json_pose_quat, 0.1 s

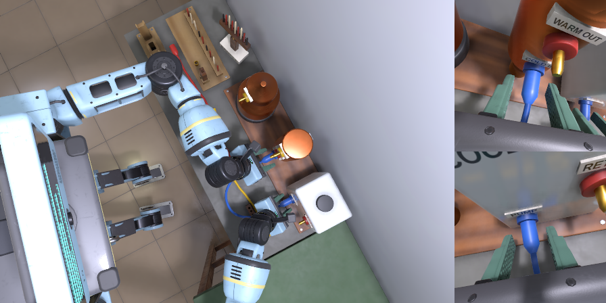R 621 -144 887, 60 14 -79, 23 -97 0, 44. L 596 15 962, 69 2 -73, 23 -96 18, 44. Camera 469 7 2004, 1 6 -100, 97 -26 0
{"right": {"position": [0.621, -0.144, 0.887], "rotation": [0.038, -0.939, -0.111, -0.323], "gripper": 0.044}, "left": {"position": [0.596, 0.015, 0.962], "rotation": [0.042, 0.919, 0.140, 0.367], "gripper": 0.044}}

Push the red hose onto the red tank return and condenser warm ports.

{"right": {"position": [0.615, -0.145, 0.895], "rotation": [0.039, -0.942, -0.104, -0.315]}, "left": {"position": [0.583, 0.017, 0.976], "rotation": [0.038, 0.918, 0.148, 0.366]}}
